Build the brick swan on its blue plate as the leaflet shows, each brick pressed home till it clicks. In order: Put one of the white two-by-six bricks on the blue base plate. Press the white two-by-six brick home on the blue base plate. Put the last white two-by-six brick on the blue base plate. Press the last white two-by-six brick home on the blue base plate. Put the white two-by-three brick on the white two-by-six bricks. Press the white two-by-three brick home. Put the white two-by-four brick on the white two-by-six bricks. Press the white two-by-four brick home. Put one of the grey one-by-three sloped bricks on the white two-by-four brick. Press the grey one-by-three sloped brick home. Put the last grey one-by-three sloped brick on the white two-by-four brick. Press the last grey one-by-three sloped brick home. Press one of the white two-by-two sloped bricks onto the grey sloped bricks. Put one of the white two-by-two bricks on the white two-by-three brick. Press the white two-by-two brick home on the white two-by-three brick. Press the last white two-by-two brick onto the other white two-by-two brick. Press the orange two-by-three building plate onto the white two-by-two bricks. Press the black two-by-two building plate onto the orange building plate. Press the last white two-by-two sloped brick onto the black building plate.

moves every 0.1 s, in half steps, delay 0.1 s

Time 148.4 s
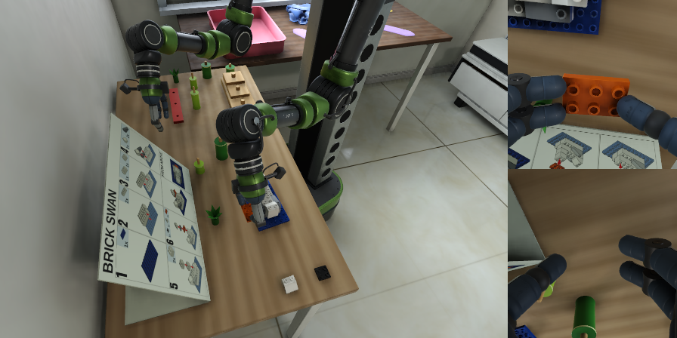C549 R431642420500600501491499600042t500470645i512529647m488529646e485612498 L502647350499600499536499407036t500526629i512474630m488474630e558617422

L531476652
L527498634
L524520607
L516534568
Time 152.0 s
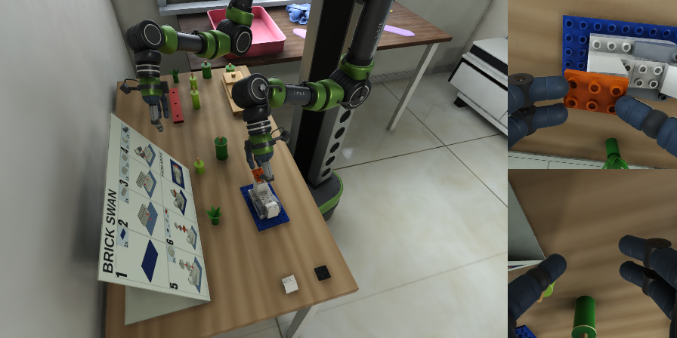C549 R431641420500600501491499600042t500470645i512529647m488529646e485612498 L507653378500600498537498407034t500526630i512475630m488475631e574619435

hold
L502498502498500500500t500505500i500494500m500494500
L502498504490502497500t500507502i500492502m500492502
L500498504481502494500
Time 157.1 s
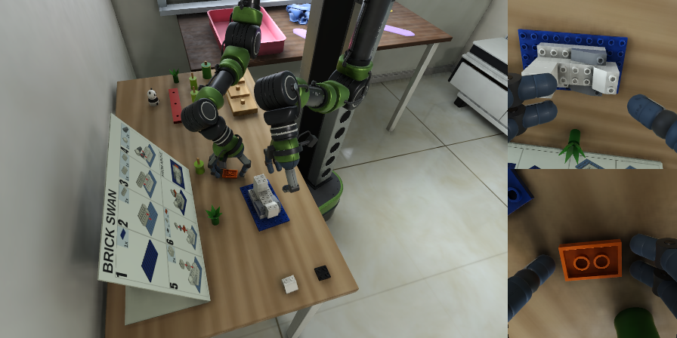C549 R484673395500600499400500506056t500463645i512535647m488536646e494605478 L520642363500600500535500406050t500534631i512467632m488467633e572619434

Rt500513498i500491499m500491499 Lt500498500i500501500m500501500
Rt500514497i500489498m500489498 Lt500496498i500503499m500503499
Rt500512497i500489498m500489498 Lt500498499i500501499m500499500
R502500502t500511498i500488498m500489498 Lt500495498i500504498m500502499
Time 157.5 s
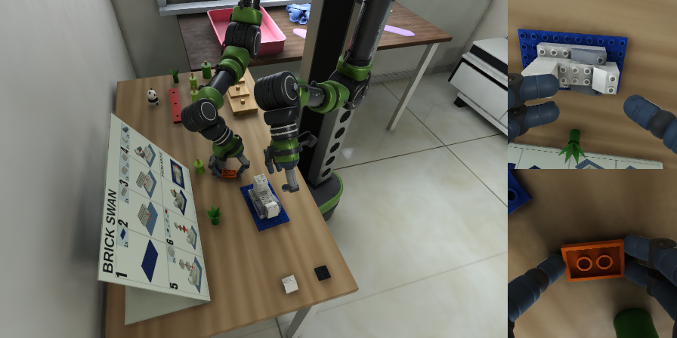C549 R484673395499600499400499506044t500471644i512532646m488532646e494605478 L520642363500600500535500406044t500530630i512469631m488469632e572619434

R502496502t500510498 Lt500501500i500501500
R504488502504498500500
R508476503508498499500t500511498m500490499
R517474506513502491500
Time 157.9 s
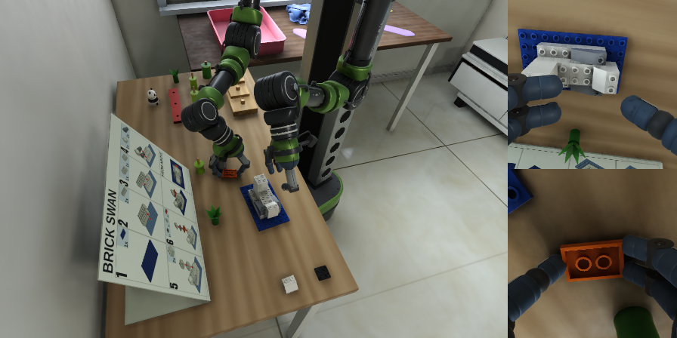C549 R484672395499600501400499505043t500471644i512530646m488531646e494605477 L520642363500600500535500406042t500530629i512471631m488470631e572619434

R533486512515514474500
R538490516507532453500 L495496506
R530478520490552430500 L486492513502500502500
R511446513475566417500 L469484527505502509500
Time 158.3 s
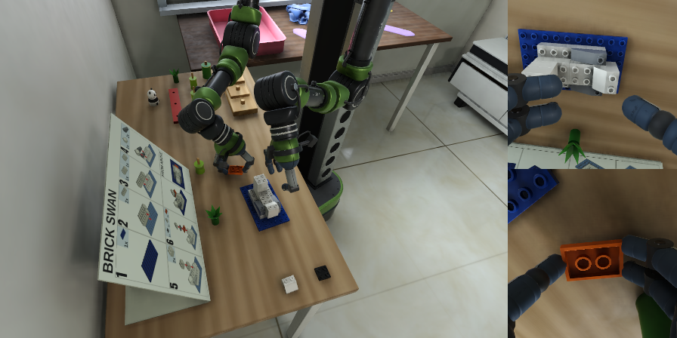C549 R491669397522597504404521520043t500470645i512530646m488530646e492605479 L519641363499600501535501406042t500530629i512471631m488470631e572619433

R483412504466572412500 L447472544512502515500
R451390505475574415500 L424462564519506524500
R414388516499570419500 L403452577528508533500
R389402542519564418500 L389448588537510543500
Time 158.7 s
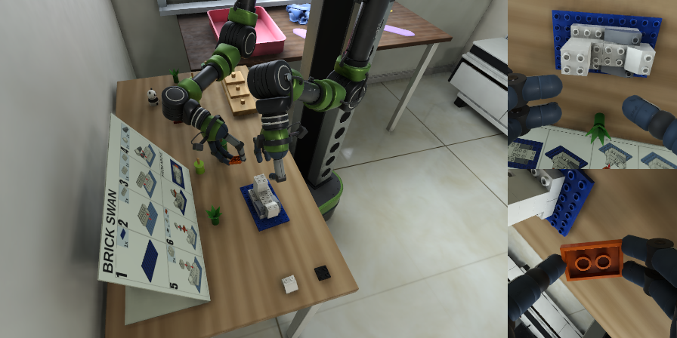C549 R485653398561575474441564549043t500470645i512530646m488530646e488611492 L507636373487599510531514406042t500530629i512471631m488470631e569619431

R379420573526560414500 L383444593543512549500
R378440597528560413500 L380442595548512554500
R381452611532556413500 L380442597552512556500
R378456613530550415500 L380442597554512556500
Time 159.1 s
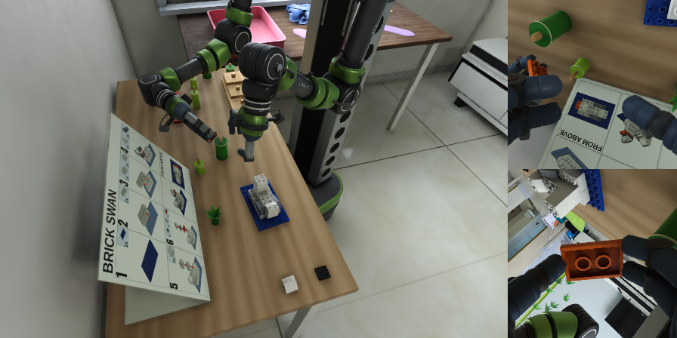C549 R465641411580545459497570571043t500470645i512530646m488530646e484613503 L486627389462585536517544412042t500530629i512471631m488470631e563618427

R377456607519546420500 L380444597554510556500
R377452605506544430500 L379444595554508556500
R382444603494544443500 L377444595552508558500
R391426594485538454500i500491498 L376446597550506556500
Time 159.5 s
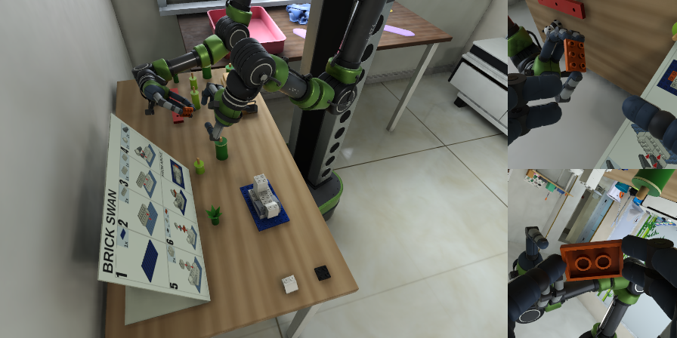C549 R444632428579513440544556570043t500470645i512530646m488530646e483614512 L465617405442555560493570429042t500530629i512471631m488470631e560618426

R401406575476532465500 L378446597546504554500
R418390549472522477500 L387448592539502547500
R437388521475512487500 L398454581530500538500
R457402505481504494500 L418462563523500527500
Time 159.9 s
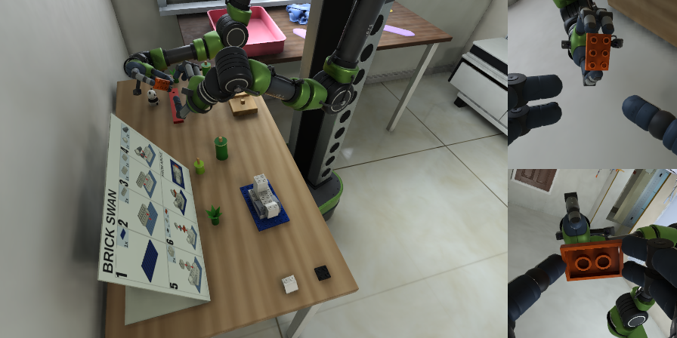C549 R430617437570493429562555556043t500470645i512530646m488530646e483615515 L447609419434525570473580446042t500530629i512471631m488470631e558617427

R472426499486500496500 L443474544514498518500
R484456502 L467484526509498511500
R494478501
L495496506
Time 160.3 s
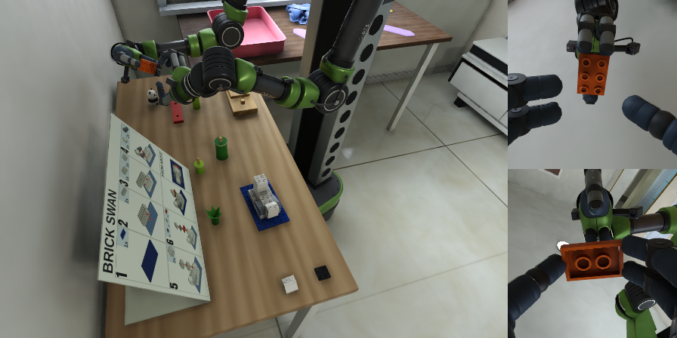C549 R425605438569487429564558551043t500470645i512530646m488530646e479613514 L437604427431512572465581452042t500530629i512471631m488470631e555617427

R504496500 L500498502
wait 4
L504498500
R504500498 L504498498
hold
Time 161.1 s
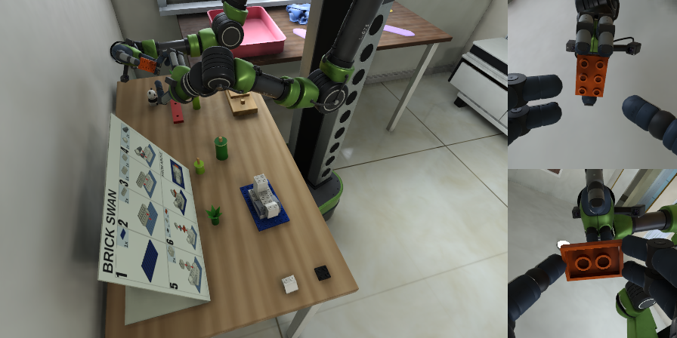C549 R425605438569486429564558551043t500470645i512530646m488530646e479613514 L437604427431512572465581453042t500530629i512471631m488470631e555617427

hold
hold
hold
L495500509500502500500
L486500521
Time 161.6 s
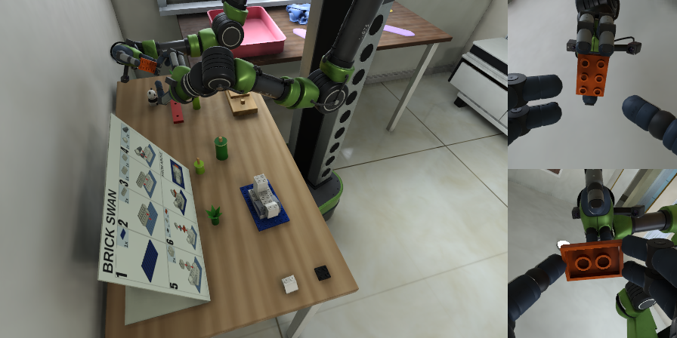C549 R425605437569486429564558551043t500470645i512530646m488530646e479613514 L437604427431512572465581453042t500530629i512471631m488470631e555617427

L477502530
L472504535
L470506537
L470504535
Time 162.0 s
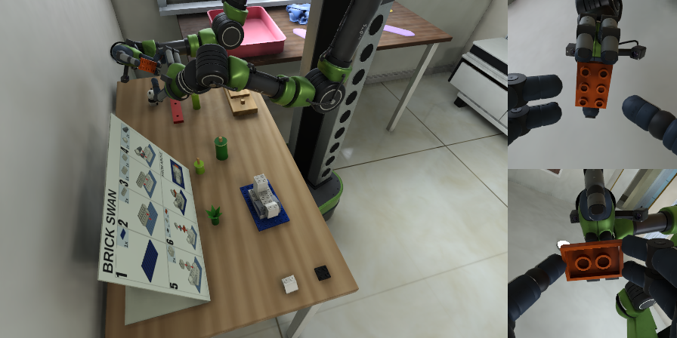C549 R425605437569486429564558551043t500470645i512530646m488530646e479613514 L432605433432512572464581453042t500530629i512471631m488470631e552616427

L475502529
L481502522
L490502515
hold
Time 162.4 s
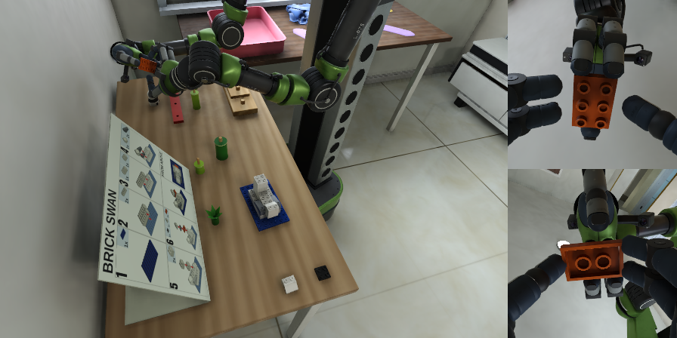C549 R425605437569486429564558551043t500470645i512530646m488530646e479613514 L428605437432512572464581453042t500530629i512471631m488470631e550616428

L502498502
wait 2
Lt500495500i500505500m500505500
hold
Li500505500m500505500
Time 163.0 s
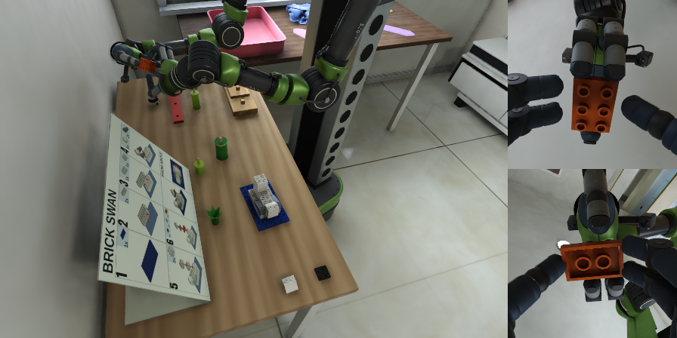C549 R425605437569486429564558551043t500470645i512530646m488530646e479613514 L428605437432512572464581453036t500527629i512474631m488473631e550616428

Lt500495500i500505500m500505500
Lt500495500i500505500m500505500
Lt500495500i500505500m500505500
Lt500495500i500505500m500505500
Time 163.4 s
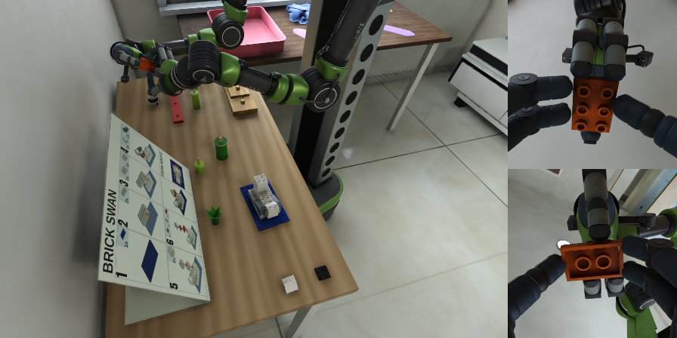C549 R425605437569486429564558551043t500470645i512530646m488530646e479613514 L428605437432512572464581453026t500522629i512479631m488479631e550616428

Lt500501500i500505500m500505500
Lt500499499i500501499m500501499
Lt500497498i500502498m500502498
hold
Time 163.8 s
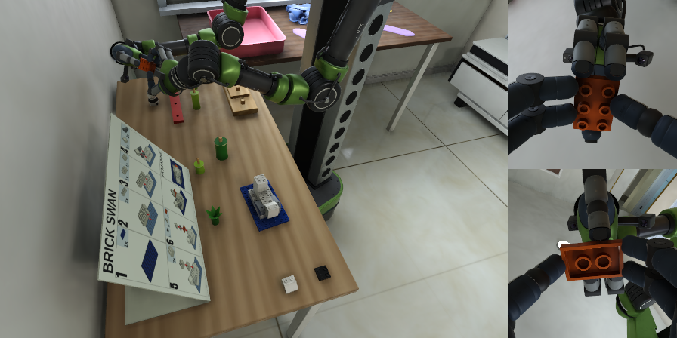C549 R425605437569486429564558551043t500471645i512530646m488530646e479613514 L428605437432512572464581453022t500521629i512481630m488481630e550616428

Li500502499m500502499
Lt500497499i500503499m500503499
hold
Lt500496499i500504499m500504499
hold
Rt500509498i500493499m500492498 Lt500495498i500505498m500505498
Rt500503500i500498500m500497500
Rt500499500i500501500m500501500
Rt500498500i500502500m500502500
Rt500497500i500503500m500503500
